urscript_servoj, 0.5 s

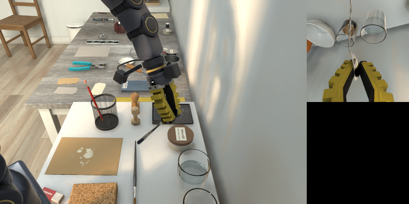R joints -4 6 -22 29 16 18 82, 322 -34 235, -4 -51 -86, 97 19 -16, 1. Camera 43 -258 530, 57 56 -60, 70 -71 0
servoj([-0.0707, 0.1096, -0.3839, 0.5079, 0.2722, 0.3062, 1.4357])
rq_move(251)

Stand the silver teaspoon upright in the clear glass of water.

servoj([0.0490, 0.1427, -0.5310, 0.4562, 0.1921, 0.3585, 1.7624])
rq_move(255)
